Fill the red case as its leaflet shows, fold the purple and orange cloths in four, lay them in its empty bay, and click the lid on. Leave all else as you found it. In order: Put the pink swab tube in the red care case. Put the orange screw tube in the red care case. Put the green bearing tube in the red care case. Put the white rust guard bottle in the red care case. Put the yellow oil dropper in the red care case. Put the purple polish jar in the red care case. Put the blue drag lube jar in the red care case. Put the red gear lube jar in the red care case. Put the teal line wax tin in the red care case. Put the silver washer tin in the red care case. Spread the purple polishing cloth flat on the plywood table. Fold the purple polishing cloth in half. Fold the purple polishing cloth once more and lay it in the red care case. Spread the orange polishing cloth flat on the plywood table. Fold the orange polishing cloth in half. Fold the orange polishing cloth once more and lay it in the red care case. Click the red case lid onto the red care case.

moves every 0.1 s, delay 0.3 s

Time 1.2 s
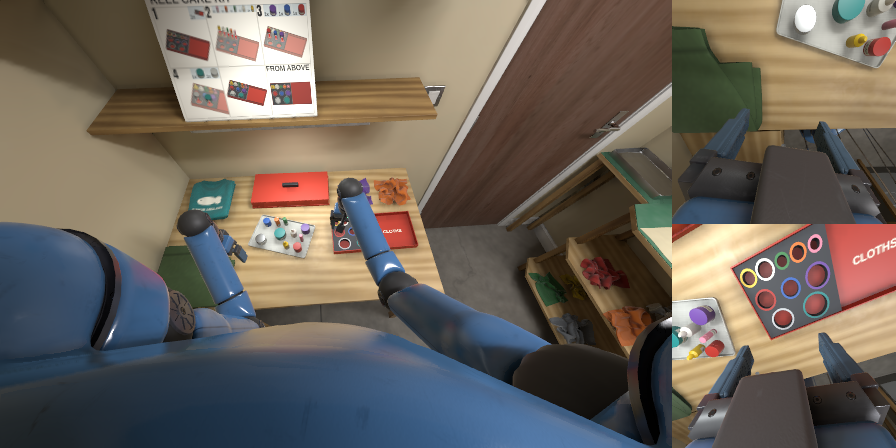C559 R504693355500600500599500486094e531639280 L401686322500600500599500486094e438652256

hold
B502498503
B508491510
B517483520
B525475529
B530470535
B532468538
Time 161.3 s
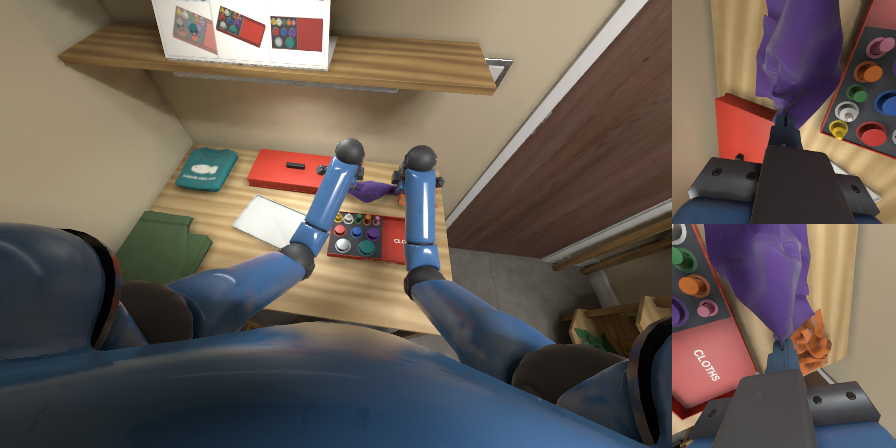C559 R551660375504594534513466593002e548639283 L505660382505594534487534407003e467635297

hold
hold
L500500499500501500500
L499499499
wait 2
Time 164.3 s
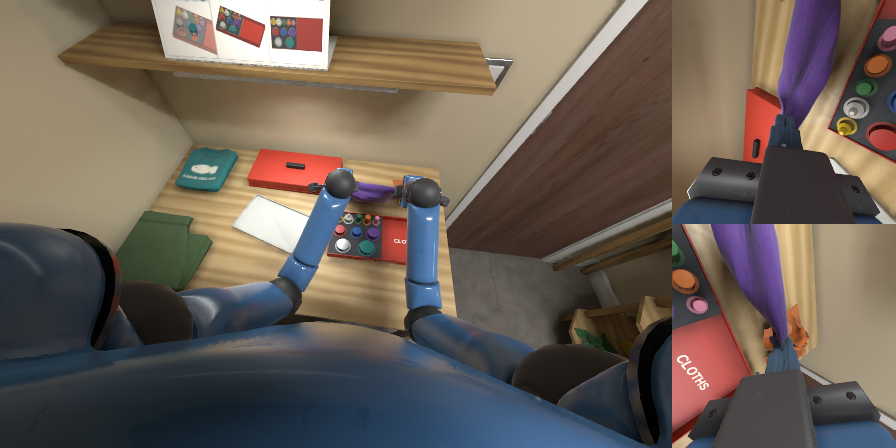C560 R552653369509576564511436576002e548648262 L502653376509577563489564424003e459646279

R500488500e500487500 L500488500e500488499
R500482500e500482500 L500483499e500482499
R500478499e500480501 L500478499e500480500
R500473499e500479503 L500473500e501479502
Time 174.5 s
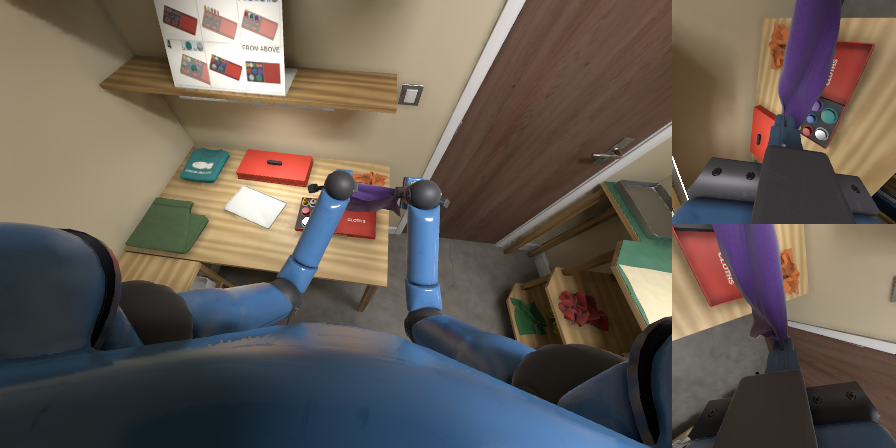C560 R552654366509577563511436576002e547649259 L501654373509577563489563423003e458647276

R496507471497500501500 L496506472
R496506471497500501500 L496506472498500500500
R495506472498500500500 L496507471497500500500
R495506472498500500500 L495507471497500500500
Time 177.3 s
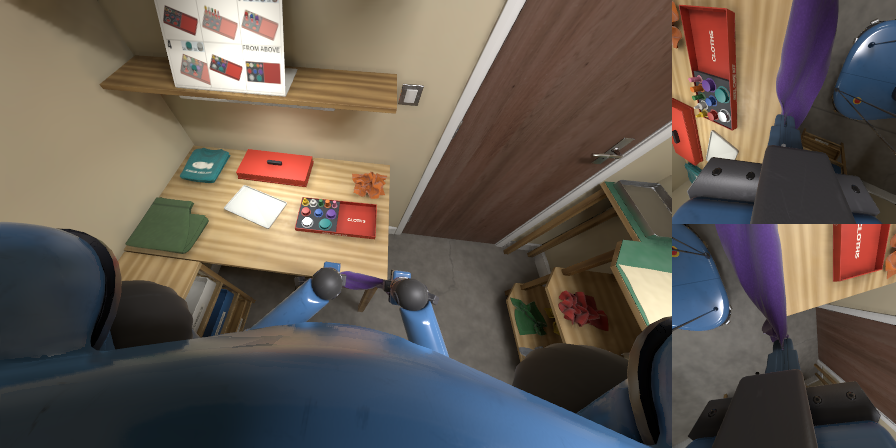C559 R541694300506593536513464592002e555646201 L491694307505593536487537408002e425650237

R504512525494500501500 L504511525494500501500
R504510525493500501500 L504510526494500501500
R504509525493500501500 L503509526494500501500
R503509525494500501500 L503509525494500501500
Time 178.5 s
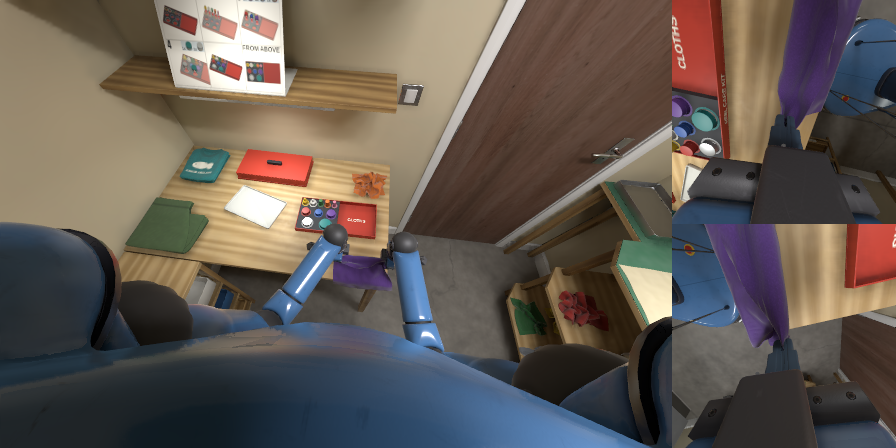C560 R545712327501599510514490598002e548652242 L495712334502599510486511402002e450651263

R501504507 L501504507
R501502505499500500500 L501502506499500501500
R500501502 L500501503
R500500501
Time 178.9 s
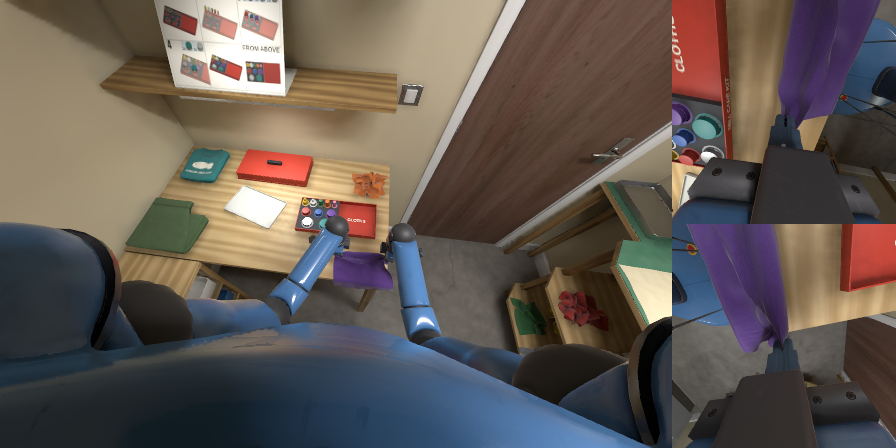C559 R546715332501600506514494599002e547651249 L495715339501600506486506401002e453650268

L500500499
hold
hold
hold
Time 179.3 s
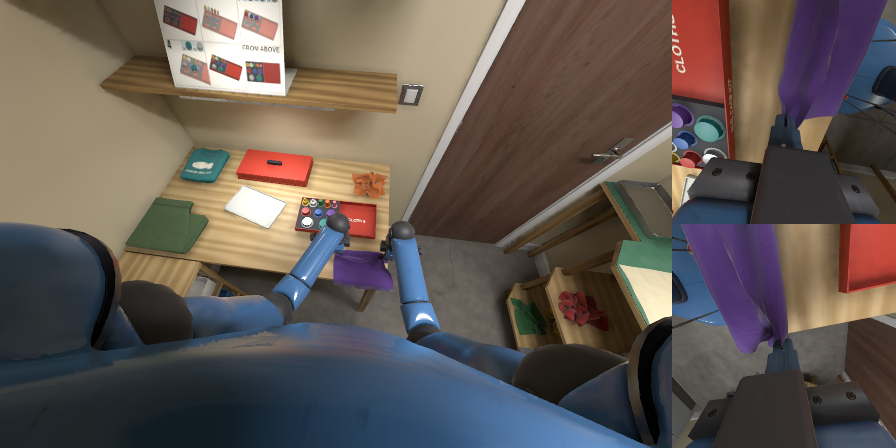C560 R546715333501600505514495599002e547651250 L495715341501600505486505401002e453650270

hold
hold
hold
hold
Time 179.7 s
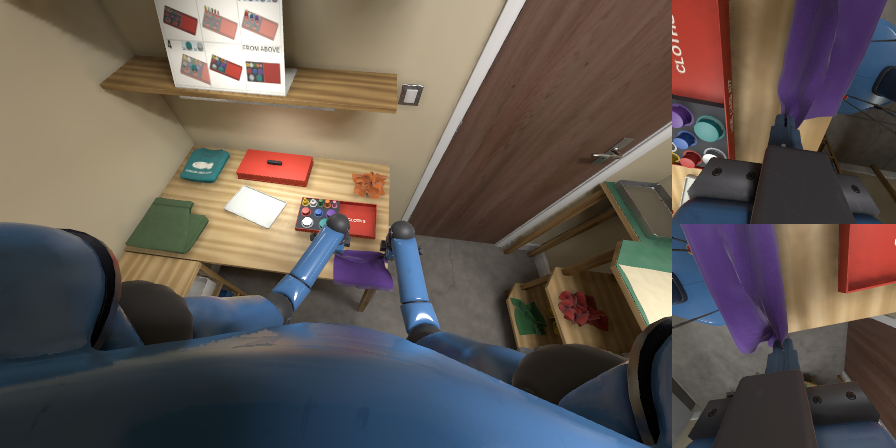C560 R546715333501600505514495599002e547651250 L495715341501600505486505401002e453650270

R500502501 L500502501
R500504503499500500500 L500504503499500500500
R501507505 L501506505
R501509507498500501500 L501509507498500500500
R501511508 L501511509
R502512510498500500500 L501512510498500500500
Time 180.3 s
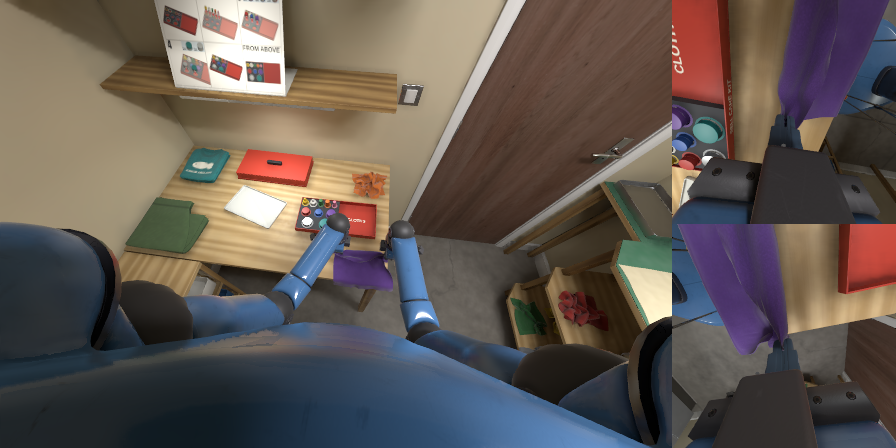C559 R546717335501600504514496599002e547651253 L496717342501600504486504401002e454649271

R502513509498500500500 L502513511498500500500
R501512510499500500500 L501513510
R501511510499500500500 L501511510499500500500
R501510509 L502509509
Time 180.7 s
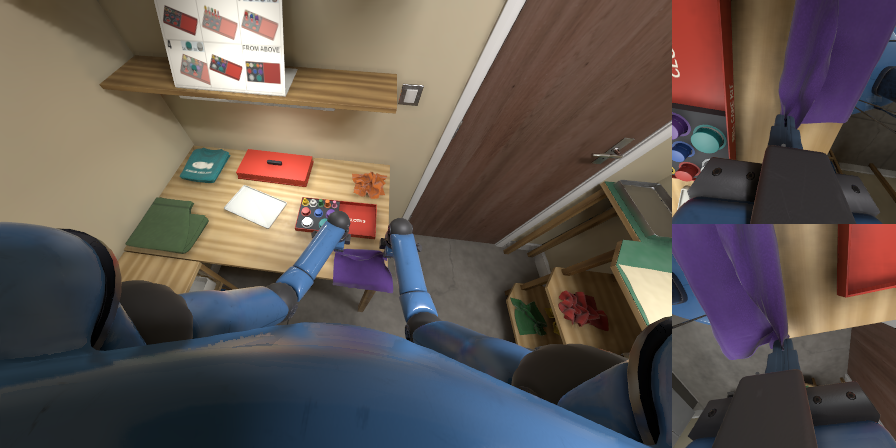C559 R547722339500600501514499599002e548649259 L496723346500600501486501401002e457647278

R501508508 L502508508
R501507507 L501506507
R501505507 L500505506
R500504505 L500504505
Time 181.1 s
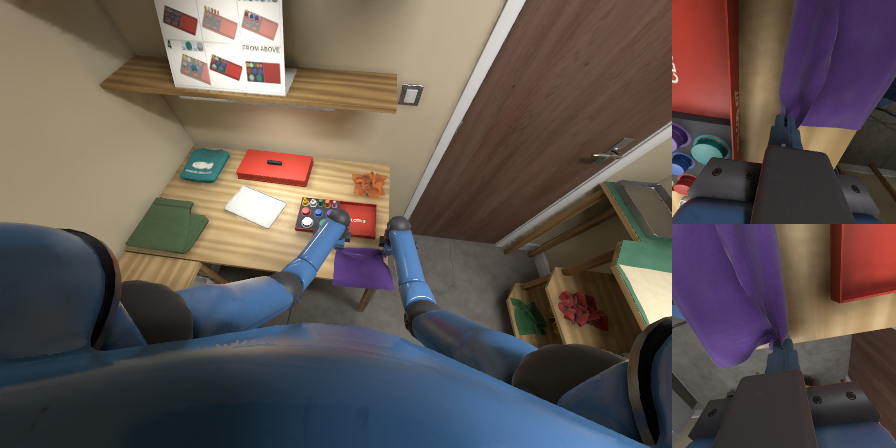C560 R547727342500600500514500599002e548647265 L497727350500600500486500401002e460644283

R500503504 L501503504
R500502503 L501502503
hold
hold
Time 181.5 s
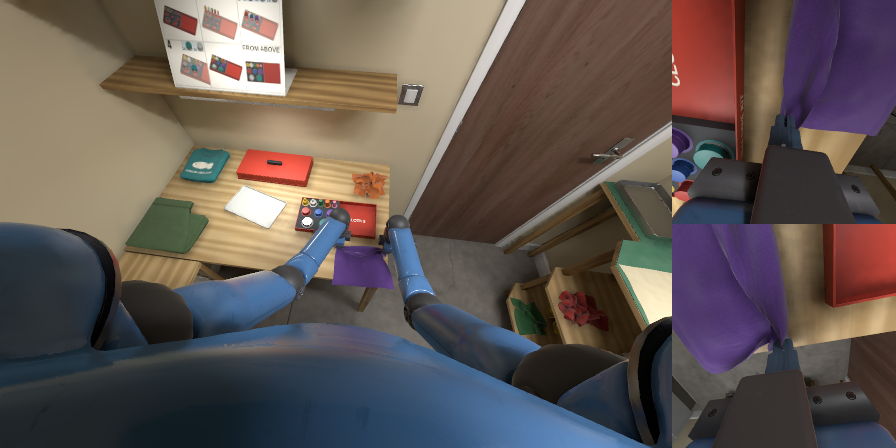C560 R548729345500600500514500599002e548646269 L497729352500600500486500401002e461643286

hold
hold
hold
R500500500499500500500
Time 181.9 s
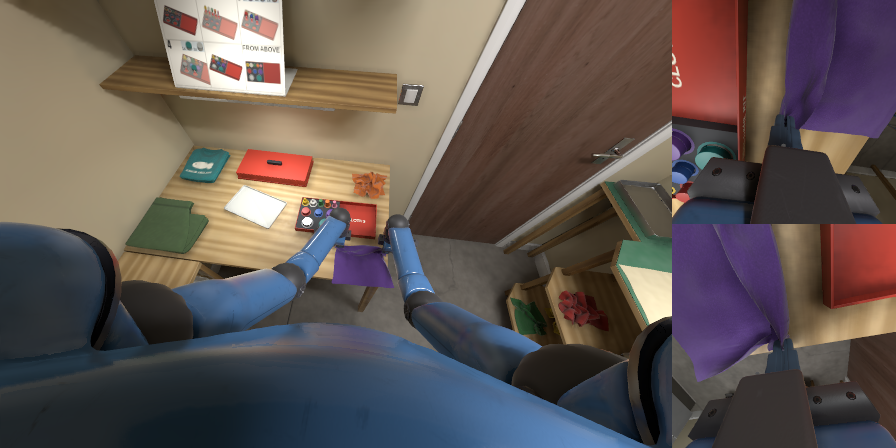C559 R548730346500600500514500599002e548646269 L497730353500600500486500401002e461642287

hold
hold
hold
hold
hold
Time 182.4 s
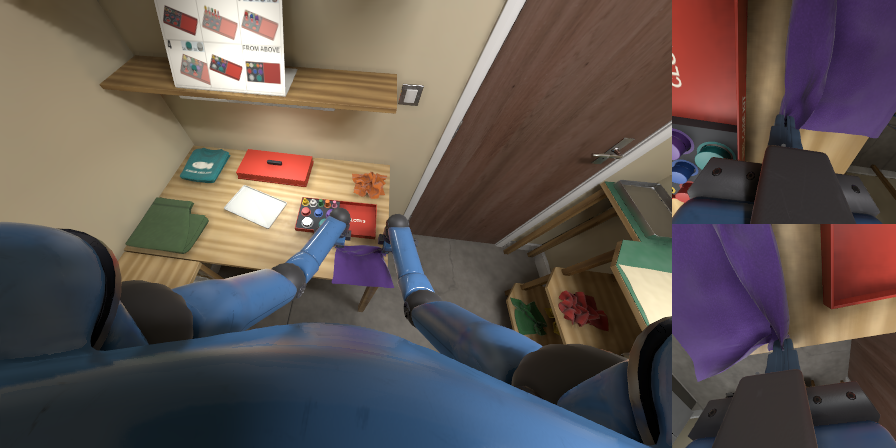C559 R548730346500600500514500599002e548645270 L497730353500600500486500401002e461642287

R500500500500500500533 L500500500500500500534
hold
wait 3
R500499499
hold
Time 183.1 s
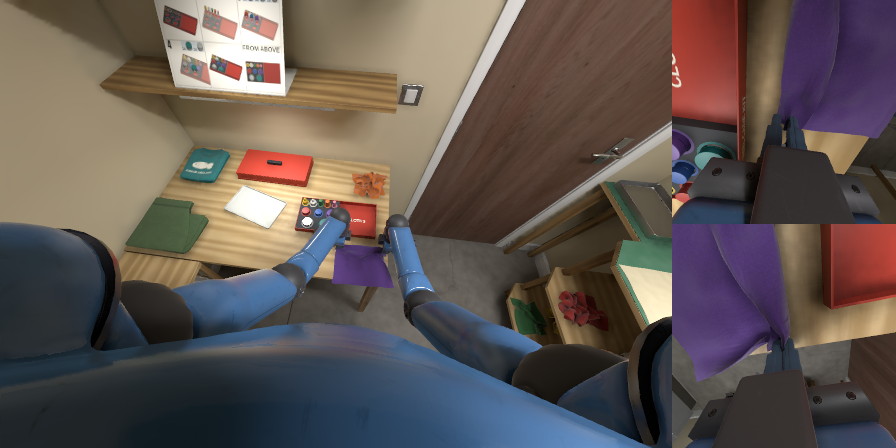C560 R548730346500600500514500599019e548645270 L497730353500600500486500401025e461642287

hold
hold
hold
R500496501500500500503 L499496501
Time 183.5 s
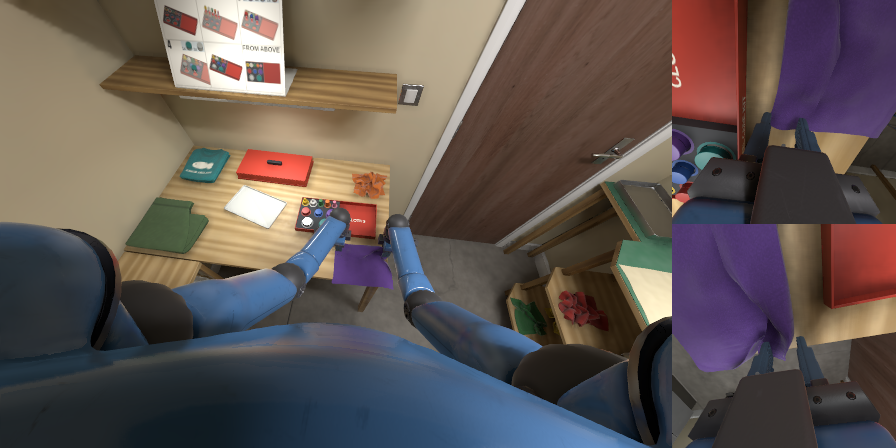C559 R548730346500600500514500599035e548646270 L497730353500600500486500401036e461642287

R501492501500500500505 L499491501500500500505
R501487501 L499487501
R501483501500500500505 L499483501500500500509
R501479502 L499479502
R502477501500500500503 L499477502500500500512
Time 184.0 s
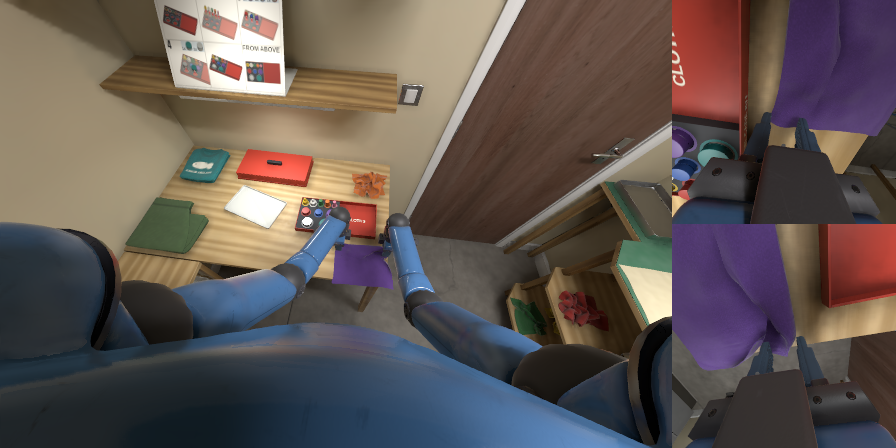C560 R548727346500600500514500599040e548646269 L497727353500600500486500401036e461643286

R502479501 L499479502
R501482502 L499482502
R501487502 L500487501
R501491501 L500491501
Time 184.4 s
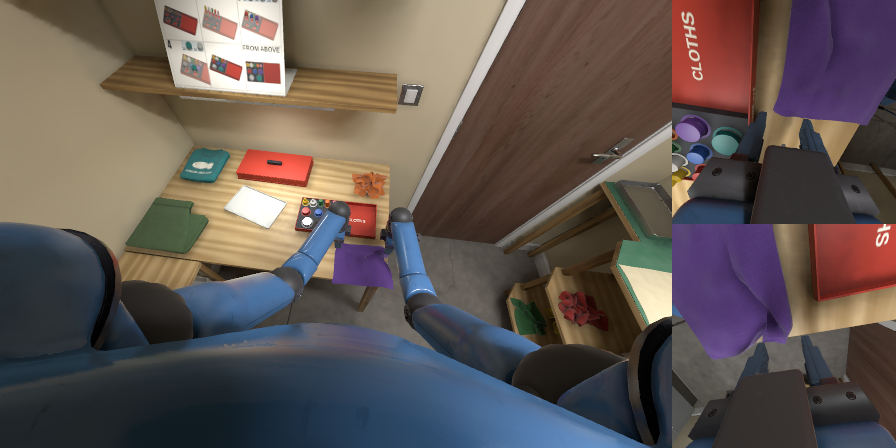C559 R549718347500600500514500599049e548646268 L497718354501600501486501401048e459644284

hold
hold
hold
R500499500 B497498500
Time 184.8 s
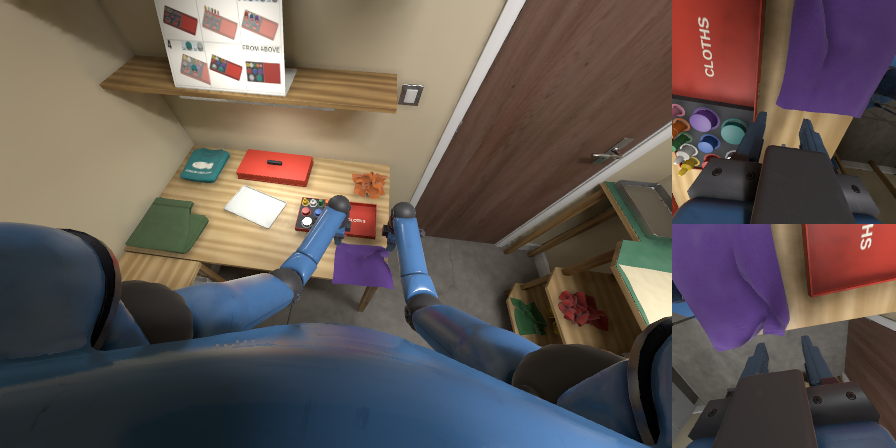C560 R549713347500600500514500599049e548646268 L496713355501600500486501401048e459644284

B487494500
B475488500
L501497496 B464482500
B457478500
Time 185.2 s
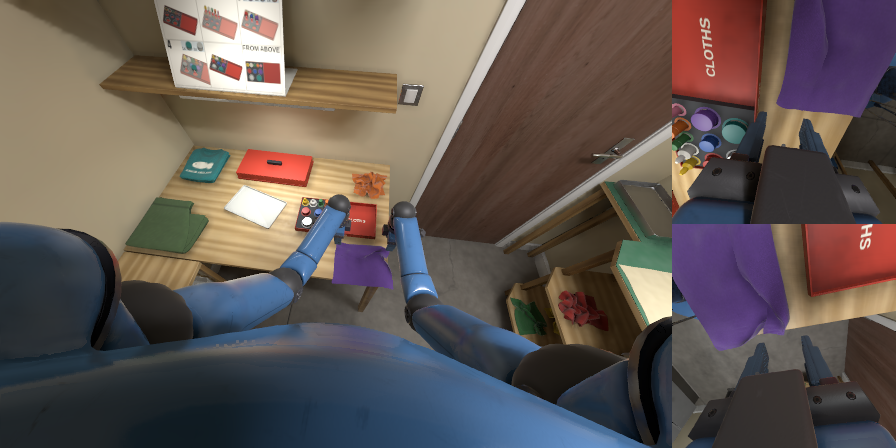C560 R549713347501600499514500599049e549646266 L497713354501600500486500401048e460644282

B456478500
B461481500
B471486500
L498503505499500500500 B483492500
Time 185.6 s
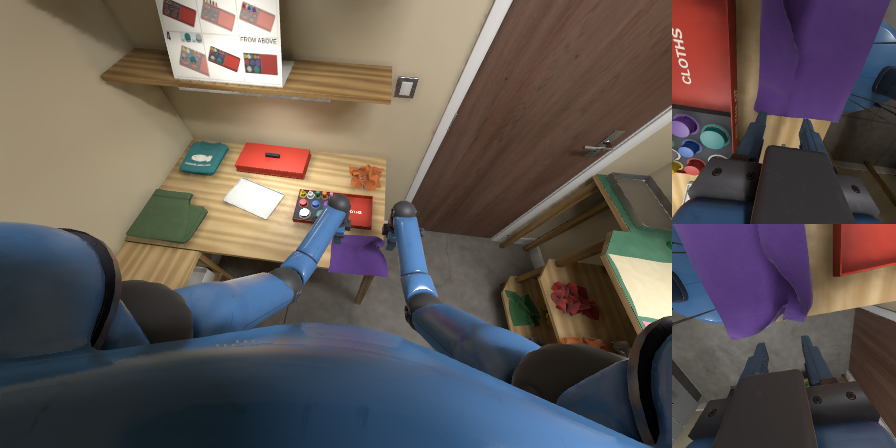C560 R549713347500600500514500599049e549646265 L497713355501600500486500401048e460644282

hold
hold
hold
hold
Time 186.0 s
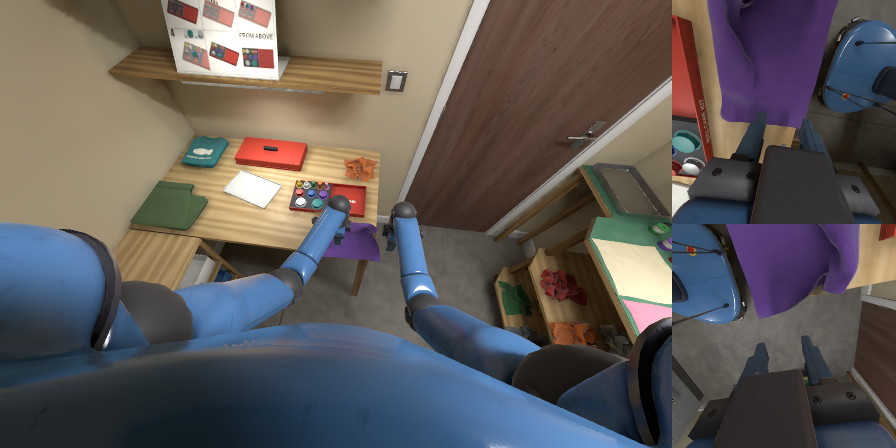C559 R549712348500600500514500599049e547647270 L496712356500600501486501401048e459644287

hold
hold
hold
hold
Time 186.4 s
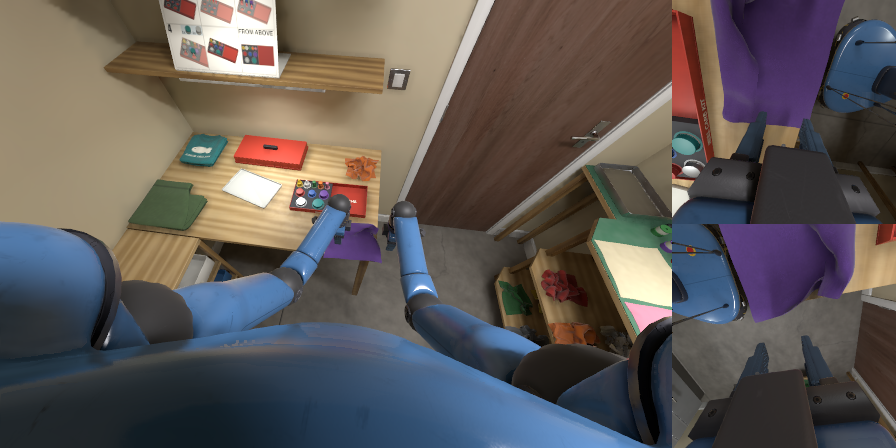C560 R549713347501600499514501599049e549646266 L497713354500600500486500401048e460644283

hold
hold
R499500498502500500500 L499500498502500500503
R499500495505500499503 L498500494505500499500
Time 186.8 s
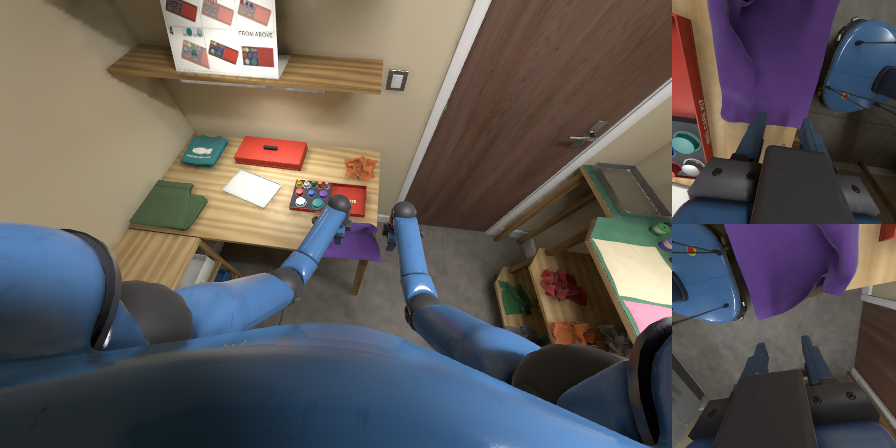C559 R549713347500600500514500599049e548646268 L496713355500600500486500401048e459644285

R497500491509500499500 L496500491509500499500
R496501489512500499504 L494501489512500499504
R495502488515500498500 L493502487514500498500
R494502488516500497505 L492502486516500497500
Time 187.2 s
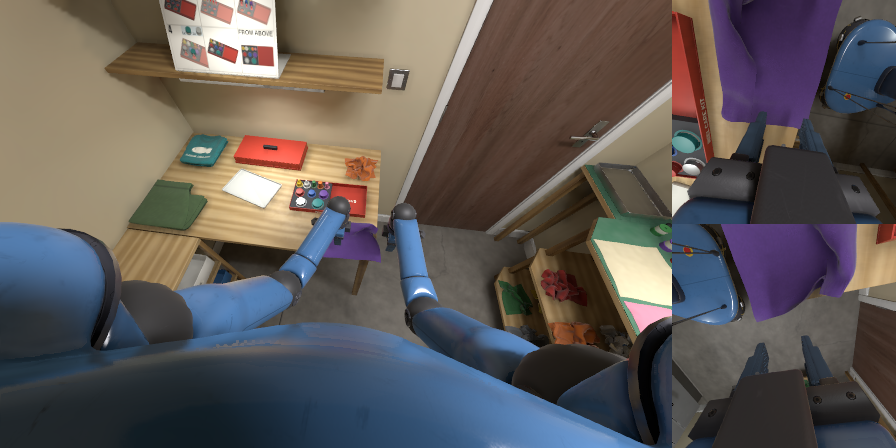C560 R548713346501600505514495599049e548649261 L496713353501600505486505401048e457647278

R494501487517500498500 L492501486517500497500
R495501487517500498500 L491501486517500498503
R495502487517500498500 L492502486517500498500
R495503488517500498500 L492503486517499498500
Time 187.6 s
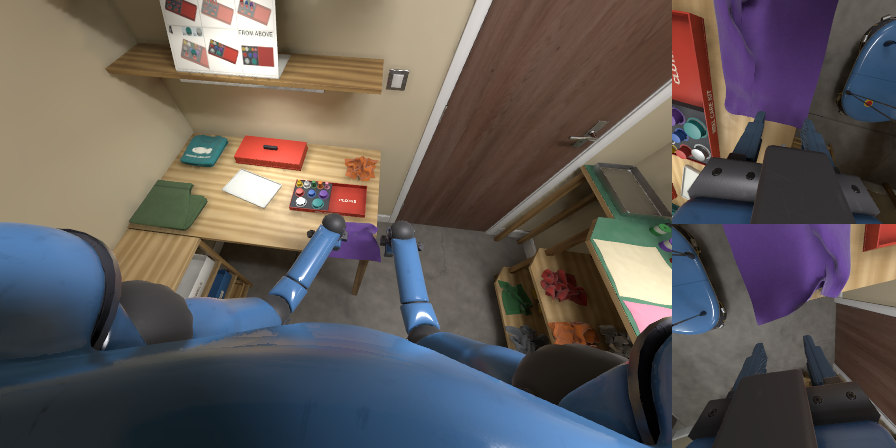C559 R546714341504596527514473595054e547652243 L493714348504596527486527405052e448652261

R495505488517500498500 L492505487517499498500
R495508490517500497503 L492507489517500498500
R495511492516500497500 L492510492516500498500
R496513493515500498500 L493512493515500498500
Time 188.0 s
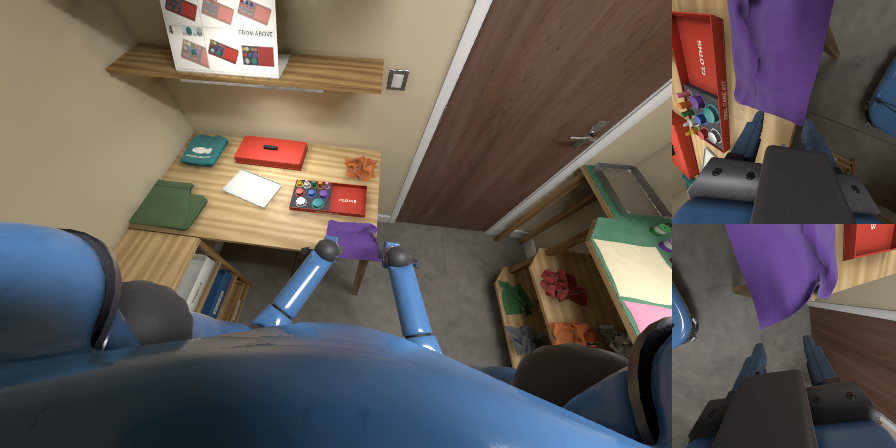C559 R544715336507586551512449585054e549652226 L489715342507586551488551415055e438653246

R496514494515500498500 L494513494515500498500
R496514495514500498500 L494513495514500498500
R497513495512499499500 L495513495512500498500
R497511496511500499500 L495511496510500498500
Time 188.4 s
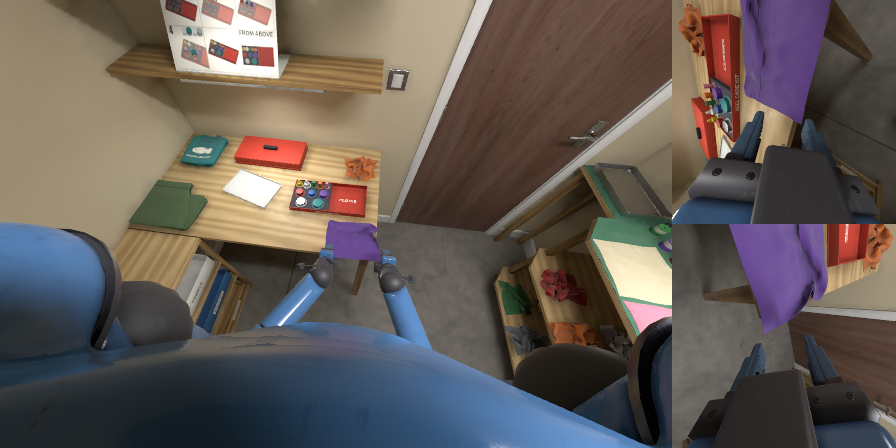C559 R542720332511571569510430570057e552651217 L486719338509571570490570430055e432652239

R498510496509500499500 L495509496509500499500
R498508497508500499500 L496508497509500499500
R498507497507500499500 L497507498507500499500
R498506498506500499500 L498505498506500499500
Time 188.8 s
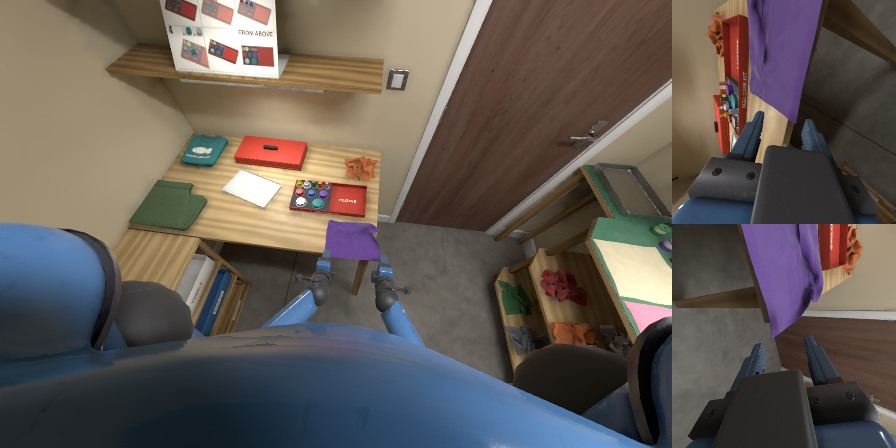C559 R540725330512557581508418557057e553651217 L483725336511558581492582443055e430651238

R498504499505500500500 L498504498505500499500
R499503499504500500500 L499503498
L499501499501500500500
hold
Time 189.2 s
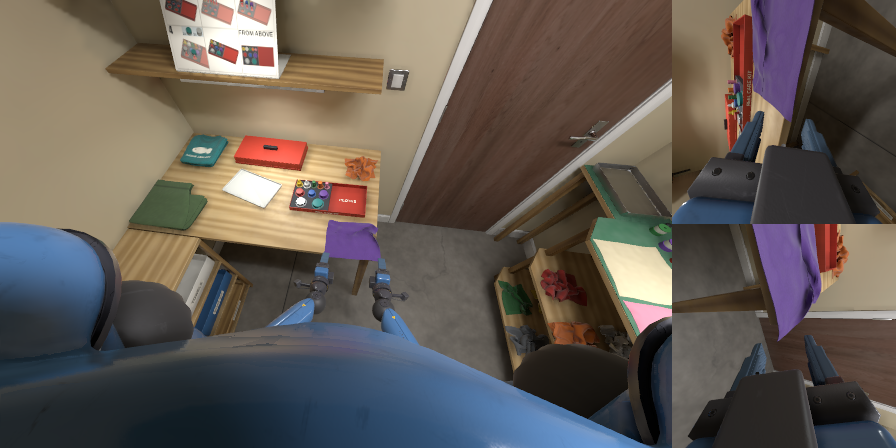C559 R540729329512549586506413549057e554651218 L482728335512549586493587452055e430651239

hold
hold
hold
hold
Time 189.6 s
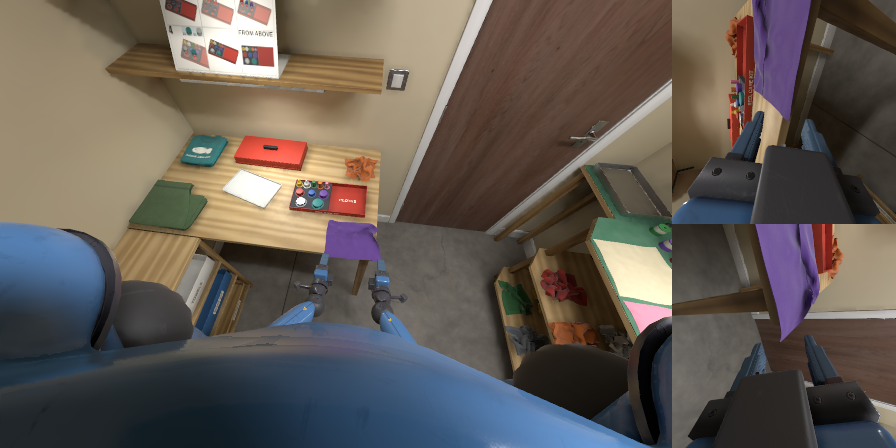C559 R540729328512547587506412546057e554651219 L482728335512547587493588453055e430651239

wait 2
R501500502 L500501503
R501502506500500500497 L500503506
R501504510 L501504510
R502506512 L501505512500500500497
R502506513 L501506512
R502505512500500500497 L501506511
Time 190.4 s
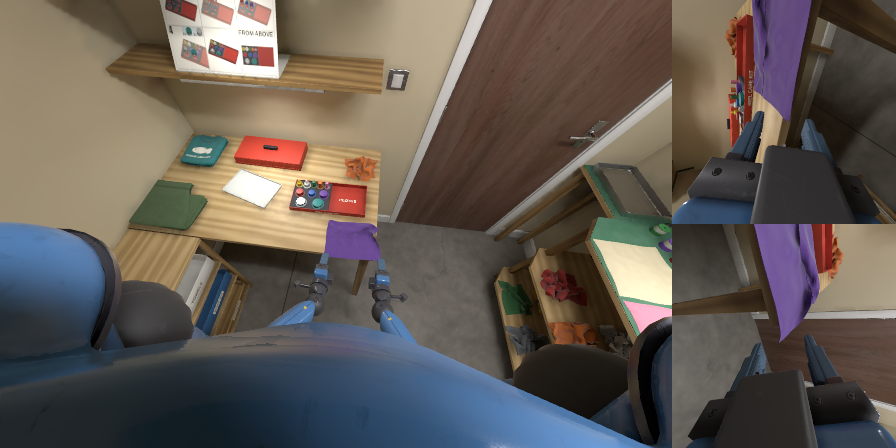C559 R540730330512547587506412546055e552652221 L482729336512547587493588453055e432652240

R501504510 L501505510
R501504509 L501504509
R501503508 L501503507
R501503506 L500503505
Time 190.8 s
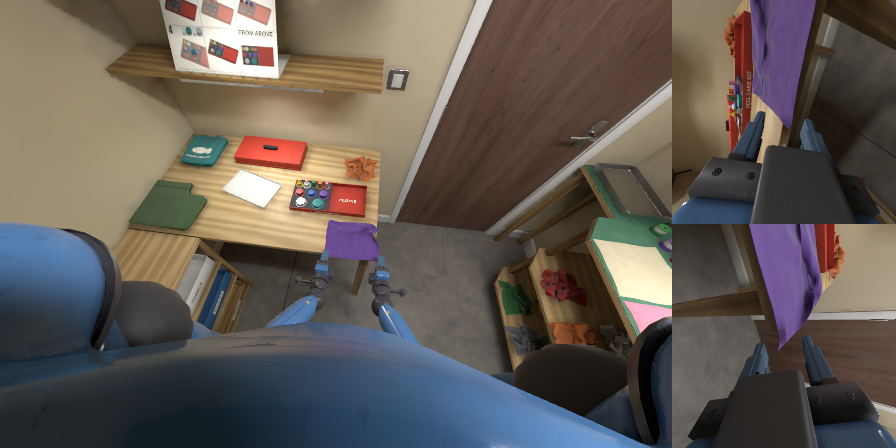C560 R541732335512547587506412546051e550652226 L483732341513547587493588453052e436652244

R501502505 L500502505
R501502503 L500502503500500500497
L501501501500500500497
hold
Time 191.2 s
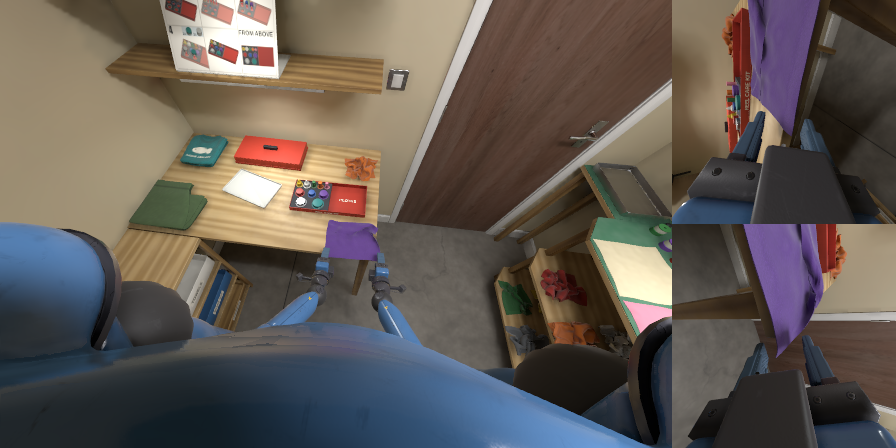C559 R541734339512547587506412546051e549653230 L483733344513547587493588453052e438653246

L500499500
hold
hold
hold
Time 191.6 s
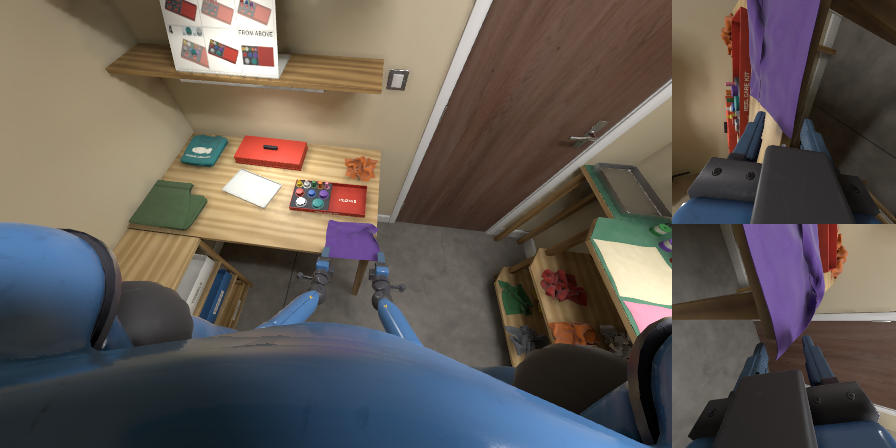C559 R541734339512547587506412546051e549653231 L483734345512547587493588453049e439653247

R500500501500500500460 L500500500500500500460
R500500501500500500460 L500500500500500500460
R500500500500500500460 L500500500500500500464
hold
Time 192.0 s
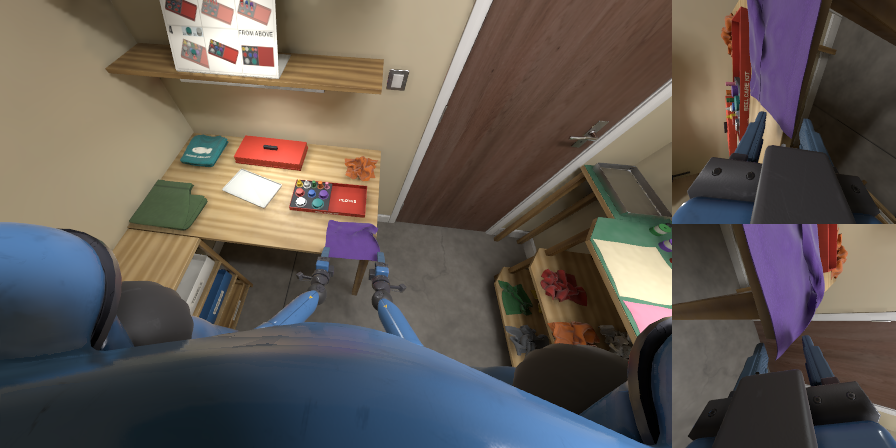C559 R541734339512547587506412546051e549653231 L483734345513547587493588453036e439653247

R500499499500500500460 L500499500
R500499500
hold
hold
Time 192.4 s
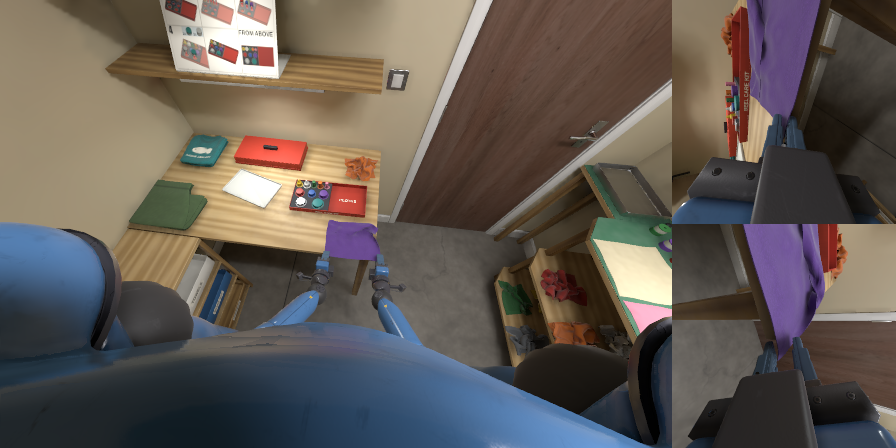C559 R541734339512547587506412546011e549653231 L483733345513547587494588453004e439653247

hold
hold
hold
hold
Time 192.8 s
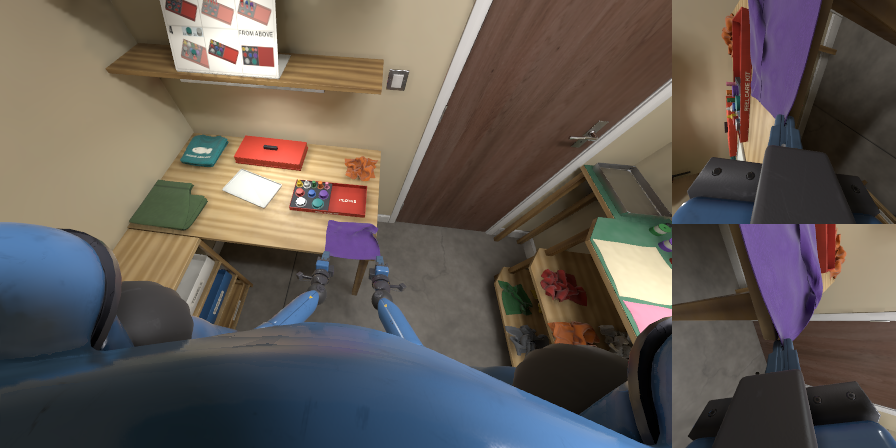C559 R541733340512546588507411546002e549653231 L483733345513547587493588453002e439653247

R500498499498500500500 L500496501
R500492499497500500500 L500491501498500500500
R500485499496500500500 L499485502496500501500
R500479500496500501500 L499479502496500501500
R500475500495500501500 L500475503496500500500
R500473500495500500500 L500474503495500501500
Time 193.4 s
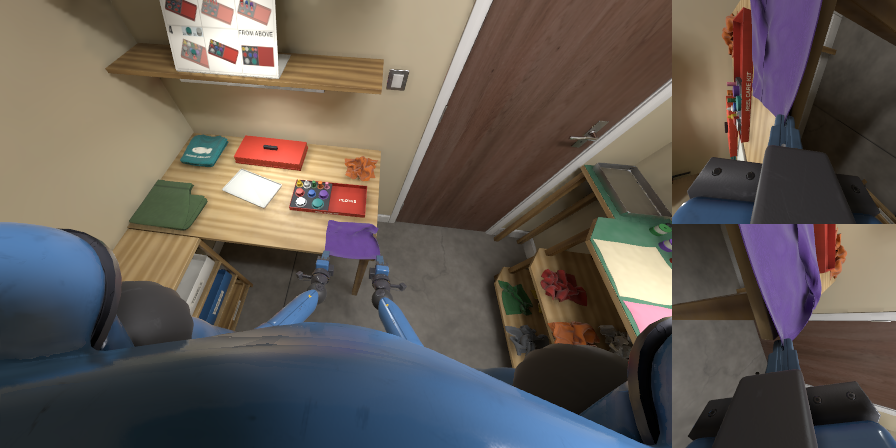C560 R541731339513549586507413548002e550652227 L483731345512549586493587451002e437652244

R499471500494500500500 L500472503494500501500
R499470500494500501500 L500471503494500501500
R499469500493500501500 L500469503494500501500
R499468500493500501500 L500468501493500501500
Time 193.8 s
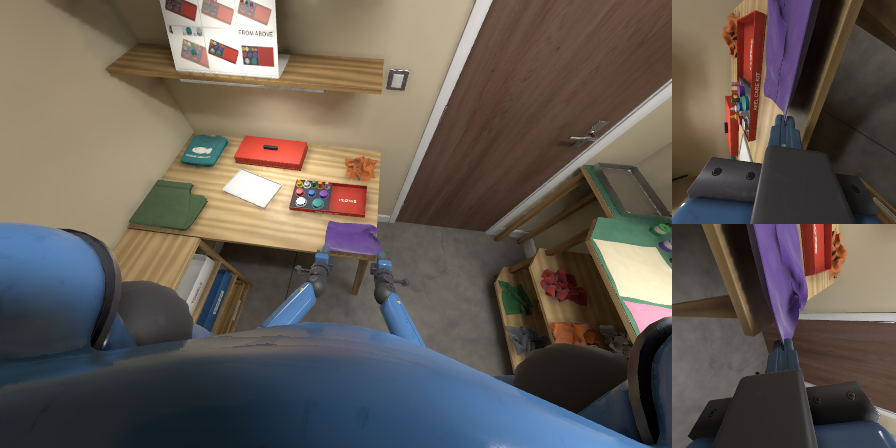C559 R541720340512555583508417555002e551652221 L483720347512555582492583445002e434652240

R499468499493500501500 L500468500493500501500
R499468498493499501500 L500468499493500501500
R500468498493499501500 L500468498493500501500
R500468498492500501500 L500468498492500501500
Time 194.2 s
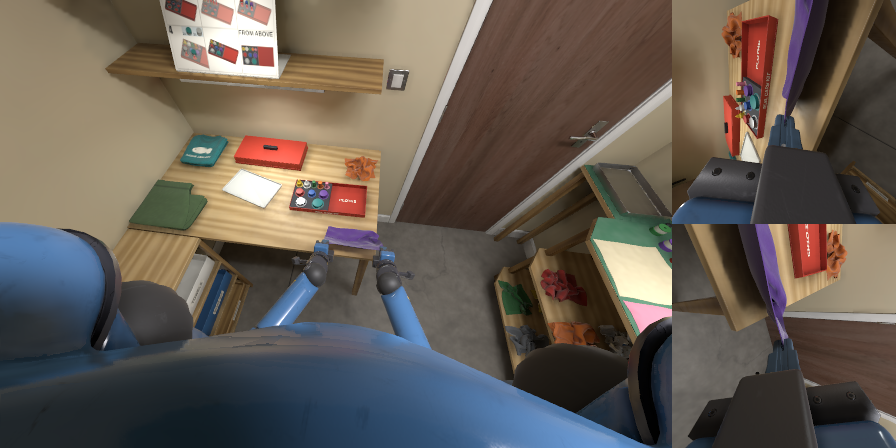C559 R541706339511564576509423563002e551651218 L483706347511563577491577437002e433652237

R500468498492501501500 L500468499492500501500
R500467499493501501500 L500468499493500501500
R500467499493500501500 L500468498493500502500
R499468497492500501500 L500468497492500502500
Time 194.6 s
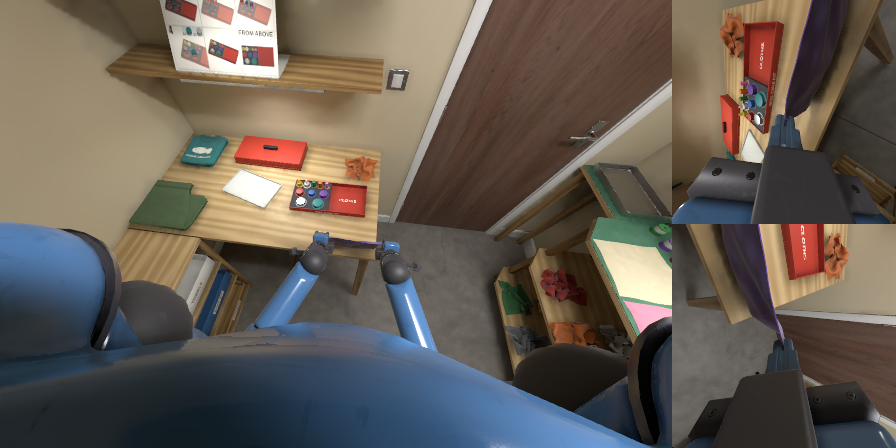C559 R541692338510572569510431571002e551652220 L483692347510572569490570429002e434652239

R499470495492500501500 L499470495492500501500
R499474492493500501500 L498473492493500501500
R499478489494500501500 L498478489494500501500
R499482487494500500500 L498482487495500501500
